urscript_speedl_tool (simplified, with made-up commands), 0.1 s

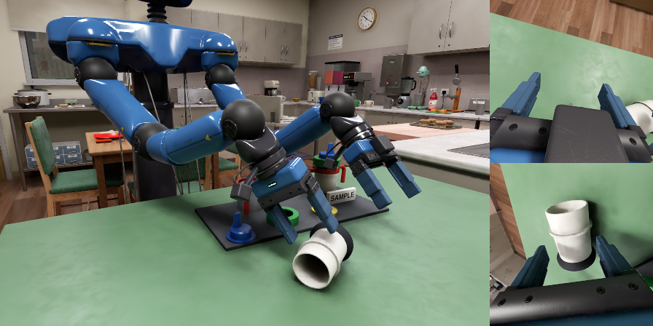R 117 244 475, 54 83 -13, -70 52 49, 75. L 297 202 538, 40 70 -59, -83 0 -56, 94. Camera 326, 0 25 97, 100 -1 0

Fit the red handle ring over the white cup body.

right: speedl(in_tool([-0.002, -0.003, 0.022, 0.00, 0.00, 0.00]), a=5)
right: rq_move(52)
left: speedl(in_tool([0.000, 0.000, 0.000, 0.00, 0.00, 0.00]), a=5)
left: rq_move(0)
